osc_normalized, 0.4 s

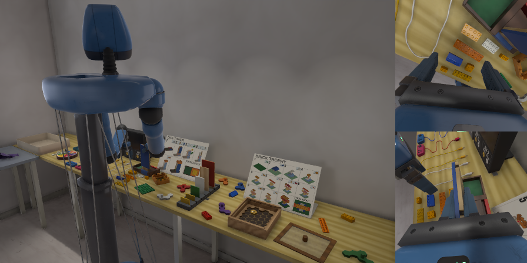R 522 335 200, 8 82 -57, 100 -10 0, 16. L 418 448 155, 3 1 -100, 37 -93 0, 94. Base. Camera -803 -1142 881, 78 57 -26, 59 -81 -1

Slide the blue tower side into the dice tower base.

[-0.003, 0.004, -0.015, 0.000, 0.000, 0.000, 1.00, 0.000, 0.000, 0.000, 0.000, 0.000, 0.000, -1.00, 0.000, 0.000, 0.000]
